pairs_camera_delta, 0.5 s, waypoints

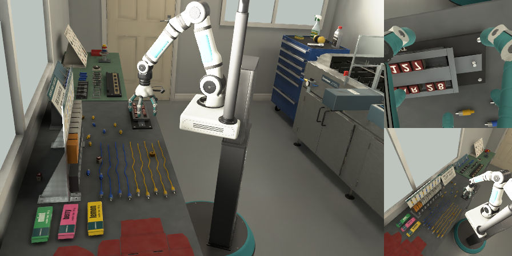R -268 -102 2038, -8 90 43, -76 22 -61, 128, tips 0 -73 147, 69 -22 147, 43 58 147, -42 58 147, -68 -22 147. Base. Camera 883, 8 -90 -42

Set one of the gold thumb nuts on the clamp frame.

position x=+34 y=+66 z=-133 rotation rx=+3.6 ry=-43.1 rz=-20.2 grip=-33 thumb thumb_x=+0 thumb_y=+13 thumb_z=+0 index index_x=-19 index_y=+7 index_z=+0 middle middle_x=-12 middle_y=-16 middle_z=+0 ring ring_x=+13 ring_y=-17 ring_z=+0 little little_x=+19 little_y=+6 little_z=+0 | base forward=+0 left=+0 turn_left=+0.0
